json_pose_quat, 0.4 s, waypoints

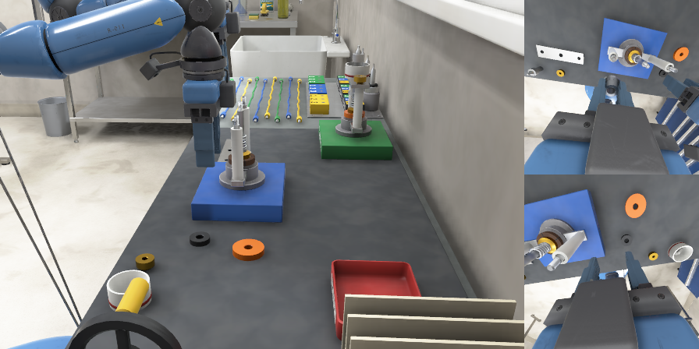R 570 -123 1000, 1 0 -100, -1 -100 0, 49. L 566 66 1081, 8 -3 -100, -1 -100 3, 23. Base. Camera 705 -886 1288, -6 92 -39, 100 6 -1
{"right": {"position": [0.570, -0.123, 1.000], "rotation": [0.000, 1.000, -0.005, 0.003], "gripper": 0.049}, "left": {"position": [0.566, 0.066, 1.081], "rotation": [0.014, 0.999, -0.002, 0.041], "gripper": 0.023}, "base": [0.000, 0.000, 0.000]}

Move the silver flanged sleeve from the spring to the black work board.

{"right": {"position": [0.600, -0.024, 1.071], "rotation": [0.000, 1.000, -0.004, 0.001]}, "left": {"position": [0.502, 0.156, 0.983], "rotation": [0.001, 1.000, -0.002, 0.000], "gripper": 0.015}}
